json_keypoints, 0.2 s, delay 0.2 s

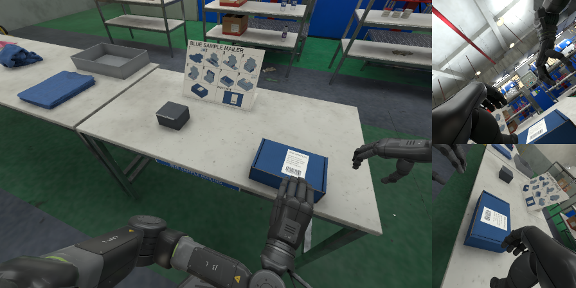R 421 -392 971, 0 0 -100, 62 78 0, 56, tips 15 12 124, 21 83 125, 4 82 125, -12 83 122, -28 85 110. L 319 -172 973, 84 -28 -47, -43 18 -88, 56, tips 15 -11 125, 21 -82 126, 4 -82 126, -13 -83 121, -28 -85 109. Base. Head 7 46. Camera 83 6 1404, 67 9 -74, 12 -99 -1
{"right": {"points": [421.1, -392.5, 1091.0, 397.6, -422.0, 970.9, 444.6, -362.5, 971.0], "thumb": [14.5, 11.6, 124.4], "index": [21.1, 82.8, 125.4], "middle": [4.3, 82.1, 125.1], "ring": [-12.3, 82.7, 121.5], "little": [-27.8, 85.1, 109.6]}, "left": {"points": [217.9, -138.8, 1029.0, 302.2, -165.2, 939.4, 335.0, -178.9, 1006.1], "thumb": [14.5, -11.2, 124.6], "index": [20.7, -81.6, 125.8], "middle": [3.7, -81.9, 125.6], "ring": [-12.6, -82.8, 121.4], "little": [-27.6, -84.9, 109.0]}, "base": [0.0, 0.0, 0.000], "head": [0.125, 0.805]}

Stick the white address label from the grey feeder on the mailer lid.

{"done": true}
